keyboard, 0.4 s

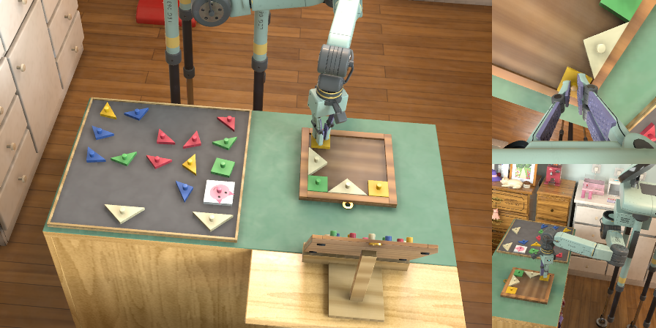R 232 1235 1204, 0 100 0, -94 0 -34, 11. Base. Camera 2022, 2 75 66, 100 -3 0

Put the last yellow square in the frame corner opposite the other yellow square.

> a7 f4 w4 x11
